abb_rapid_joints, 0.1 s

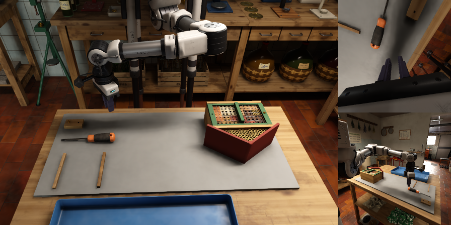R joints -29 99 92 121 83 84 -36, 593 -218 120, -1 1 -100, -82 -57 0, 19. Torso joints 641. Base. Camera 1328 -45 754, -74 5 -67, 5 100 2
MoveAbsJ [-28.6,99.5,91.9,120.7,82.5,83.9,-36.2], vmax, fine, tool0;
g_MoveTo 19.1;
Set_torso [641.4];
Set_base [0.0,0.0,0.0];

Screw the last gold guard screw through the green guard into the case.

MoveAbsJ [-19.2,99.8,93.5,115.3,82.8,82.9,-51.6], vmax, fine, tool0;
g_MoveTo 22.1;
